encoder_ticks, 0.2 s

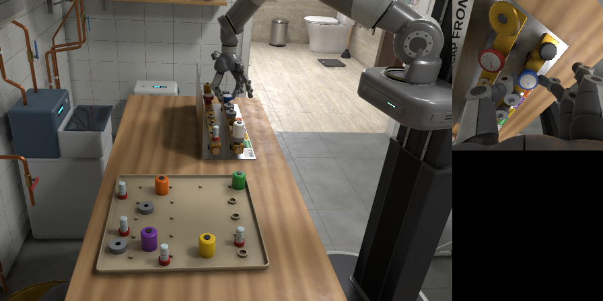R joints 38 63 -32 77 20 58 67, 408 -553 83, -2 -2 -100, -94 -33 3, 34, tips 0 -29 174, 30 95 176, 0 28 176, -30 95 176. Torso joints 891. Base. Camera 891 944 677, -28 -84 -47, -96 28 6
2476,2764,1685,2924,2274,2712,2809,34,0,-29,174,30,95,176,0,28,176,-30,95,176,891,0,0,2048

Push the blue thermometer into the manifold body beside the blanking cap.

2476,2765,1685,2925,2272,2714,2809,19,0,-2,164,30,94,177,0,-14,157,-30,95,176,890,0,0,2048
